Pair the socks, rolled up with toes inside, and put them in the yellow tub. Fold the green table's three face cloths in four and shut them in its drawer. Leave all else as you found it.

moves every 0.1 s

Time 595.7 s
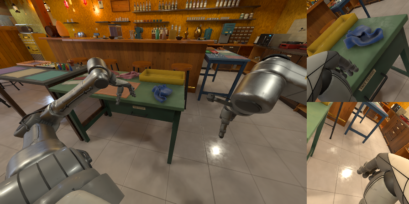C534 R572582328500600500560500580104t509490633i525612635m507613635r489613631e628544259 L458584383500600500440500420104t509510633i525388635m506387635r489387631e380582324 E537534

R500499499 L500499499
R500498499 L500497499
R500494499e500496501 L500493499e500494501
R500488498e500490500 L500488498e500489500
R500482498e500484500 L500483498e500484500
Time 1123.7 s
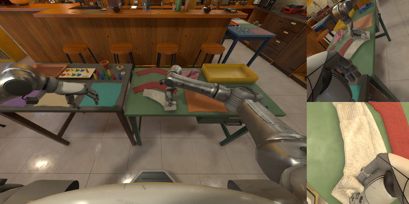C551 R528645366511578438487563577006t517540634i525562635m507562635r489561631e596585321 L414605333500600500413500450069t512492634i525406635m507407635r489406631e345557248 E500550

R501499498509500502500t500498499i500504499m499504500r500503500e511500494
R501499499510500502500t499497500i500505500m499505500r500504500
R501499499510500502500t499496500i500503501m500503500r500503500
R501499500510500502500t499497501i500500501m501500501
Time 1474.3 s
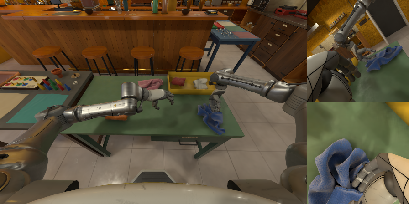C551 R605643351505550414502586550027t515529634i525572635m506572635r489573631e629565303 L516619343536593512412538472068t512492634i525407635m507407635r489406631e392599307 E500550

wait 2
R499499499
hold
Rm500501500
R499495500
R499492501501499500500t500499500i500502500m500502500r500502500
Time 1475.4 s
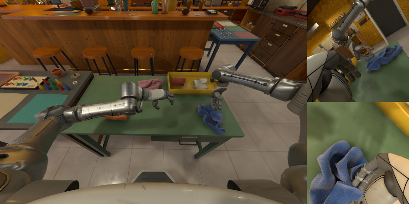C551 R605637353507553416500584554031t515527634i525575635m506574635r489575631e631562302 L516619343536593512412538472068t512492634i525407635m507407635r489406631e392599307 E500550

R498485505507492503500t500497500i500502500m500502500r500502500
R498486504509489503500t500499500i500501500r500501500
R498486504509488504500t500497500i500502500m500503500r500502500
R498487503509487504500t500499500i500501500m500501500r500501500e506489494
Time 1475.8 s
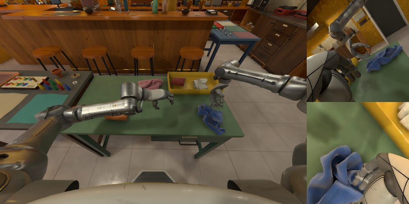C551 R605632356515563424488578562035t514525634i525576635m506577635r489577631e633558299 L516619343536593512412538472068t512492634i525407635m507407635r489406631e392599307 E500550

R498489503509487504500t500497500i500503500m500502500r500502500e506492493
R498489503510487504500t500499500i500501500r500501500e507495491
R498490503510487505500t500497500i500502500m500502500r500502500e507494491
R499491502510487505500t500499500e507494491
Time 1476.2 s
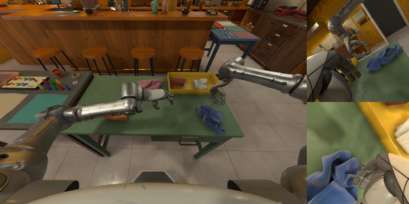C551 R605629358525574437471567568039t514523634i525579635m506579635r489579631e637555294 L516620343536593512412538472068t512492634i525407635m507407635r489406631e392599307 E500550

R498493502509488505500t500498500i500502500m500502500r500502500
R499493502509488504500m500501500
R499496502509487505500t500498500i500502500m500502500r500502500
R499497502509487505500
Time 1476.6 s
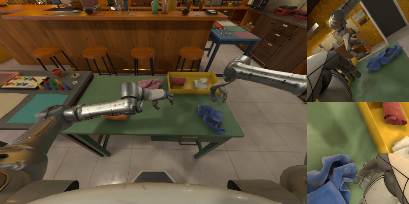C551 R605626360530583453455556569043t514521634i525581635m506581635r488581631e640552289 L516619343536593512412538472068t512492634i525407635m507407635r489406631e392599307 E500550

R498498502507487507500
R498498502506487507500t500499500i500501500m500501500r500501500
R498498503505486508500t500499500
R498499503505486508500
